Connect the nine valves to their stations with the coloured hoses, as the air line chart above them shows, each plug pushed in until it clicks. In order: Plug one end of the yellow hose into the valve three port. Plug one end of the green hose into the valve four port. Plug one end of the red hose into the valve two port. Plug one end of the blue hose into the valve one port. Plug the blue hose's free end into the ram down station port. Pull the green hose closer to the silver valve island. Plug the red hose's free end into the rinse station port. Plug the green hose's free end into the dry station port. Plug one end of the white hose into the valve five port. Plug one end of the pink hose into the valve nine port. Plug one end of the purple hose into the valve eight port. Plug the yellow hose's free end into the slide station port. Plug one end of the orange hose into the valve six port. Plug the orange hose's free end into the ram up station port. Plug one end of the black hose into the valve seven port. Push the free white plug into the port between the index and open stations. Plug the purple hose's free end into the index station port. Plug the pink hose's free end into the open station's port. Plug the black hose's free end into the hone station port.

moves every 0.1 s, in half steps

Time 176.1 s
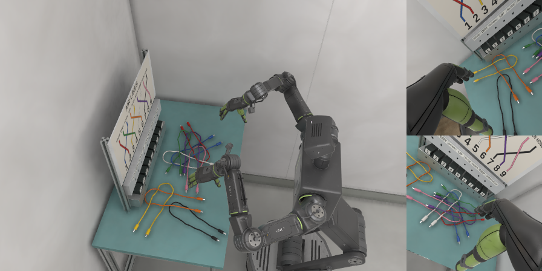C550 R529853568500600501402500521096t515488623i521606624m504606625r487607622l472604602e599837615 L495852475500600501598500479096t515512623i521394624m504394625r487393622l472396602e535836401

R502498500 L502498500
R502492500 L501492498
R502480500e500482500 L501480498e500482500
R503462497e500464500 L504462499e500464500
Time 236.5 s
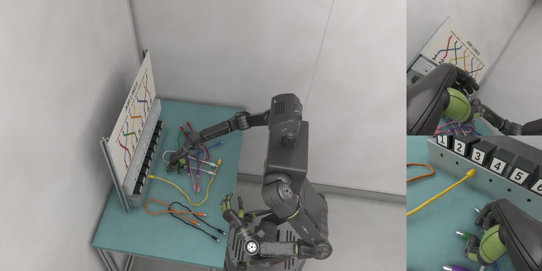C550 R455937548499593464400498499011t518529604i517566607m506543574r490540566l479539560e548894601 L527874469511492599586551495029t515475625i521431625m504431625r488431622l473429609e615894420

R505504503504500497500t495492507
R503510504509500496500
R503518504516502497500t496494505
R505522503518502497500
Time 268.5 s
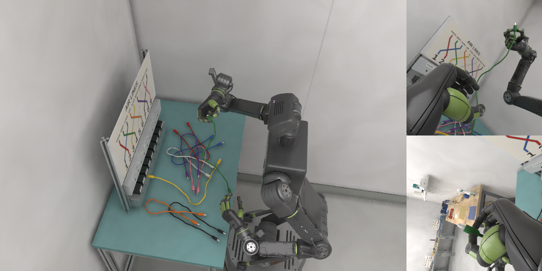C550 R500793507521494402413544479003t518534607i519557609m506546562r490543556l477541551e519852596 L526874469511492599586551495029t515475625i521431625m504431625r488431622l473429609e615894420

R486576419508490470500t502517490i504483488e482526453
R481582424510496467500t502515492i503485490e489524463
R474586430511500465500t502514492e495512485
R470588439511504465500t502515492e498506492
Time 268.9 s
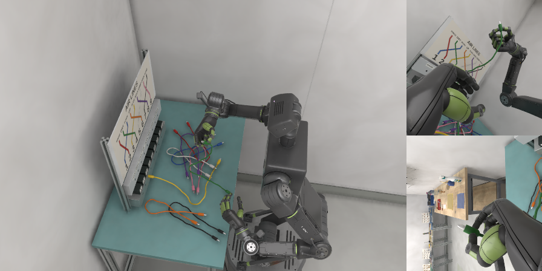C550 R495812490522495403427565480003t518534607i518557609m506546562r490543556l477541551e516857588 L526875469511492599586551495029t515475625i521431625m504431625r488431622l473429609e615894420

R466594450511508465500t502517490i504483488e500502500
R459594457512512467500t502520488i504481486e499506494
R453598470512516469500t503522486i505479484e501510494
R451598479512518469500t503524484i506477482e503504504
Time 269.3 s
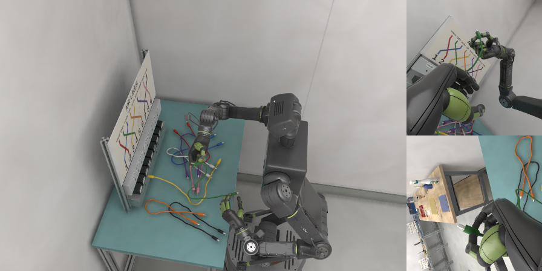C550 R487831482514499401441581491002t518534606i519557609m506546562r490543556l477541551e516859587 L526874469511492599586551495029t515475625i521431625m504431625r488431622l473429609e615894420

R446598496515522471500t504526482i506475479
R445596511515526473500
R445596521515528475500
R447594529516528476500
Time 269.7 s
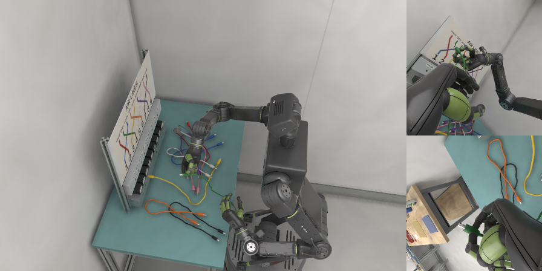C550 R474853482496508400459591509002t518534606i518557609m506546562r490543556l477541551e517861588 L526874469511492599586551495029t515475625i521431625m504431625r488431622l473429609e615894420

R449592539518528478500
R452590548518528480500
R458590557521526482500
R465588562521524484500t502522485i505477482l501501500
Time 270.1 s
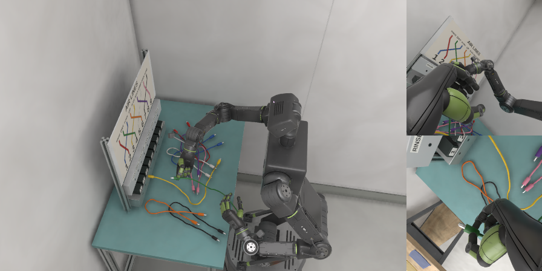C550 R463874493479523405478593528002t518534606i518557609m506546562r490543556l477541551e519864590 L526874469511492599586551495029t515475625i521431625m504431625r488431622l473429609e615894420

R468586567522522486500t502521487i505478484
R474586573522522487500i505479484
R478582576524520489500t502517490i504482488r500501499
R479582580524518489500t501513493i503486491
